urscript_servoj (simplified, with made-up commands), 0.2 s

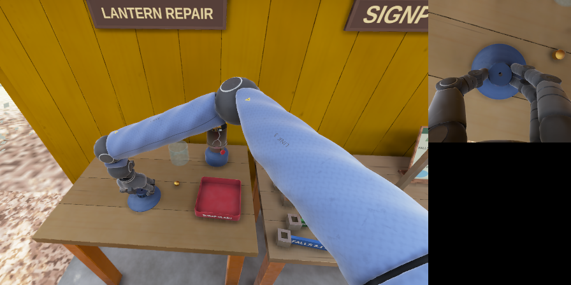R joints 91 -19 -114 81 -66 -15 -92, 671 392 59, 33 7 -94, 22 -97 1, 41, tips 0 -33 176, 15 32 178, -15 31 177. Torso joints 734. Camera 142 7 801, 77 6 -63, 8 -100 0
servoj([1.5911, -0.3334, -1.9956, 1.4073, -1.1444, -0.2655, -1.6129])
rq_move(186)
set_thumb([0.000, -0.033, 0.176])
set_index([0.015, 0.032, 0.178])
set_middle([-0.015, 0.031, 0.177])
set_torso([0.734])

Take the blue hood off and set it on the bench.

servoj([1.5919, -0.3329, -1.9945, 1.4081, -1.1447, -0.2658, -1.6121])
rq_move(211)
set_thumb([0.000, -0.023, 0.174])
set_index([0.015, 0.023, 0.176])
set_middle([-0.015, 0.023, 0.175])
